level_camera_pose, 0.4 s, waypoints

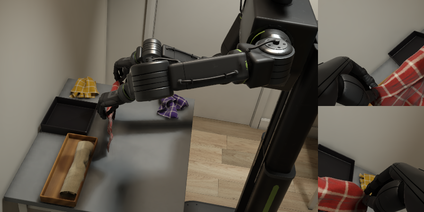R -54 893 1237, -10 100 2, -85 -9 52, 0, tips 14 38 103, 18 48 106, 4 45 104, -10 41 102, -23 43 92. L -82 893 1037, -9 100 5, 99 9 -14, 0, tips 13 -39 102, 17 -49 105, 3 -46 104, -11 -43 102, -23 -46 92. Base. Camera 1111, 7 63 77, 99 -11 0
R486723559490600502415491552000t500500500i500500500m500500500r500500500l500500500 L479723509491600505599509486000t500500500i500500500m500500500r500500500l500500500 B500500500

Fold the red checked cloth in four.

R492735558487599504415487552000t501514493i499487495m500497499 L485735509487599505598514486000t502488494i500510496m500503499
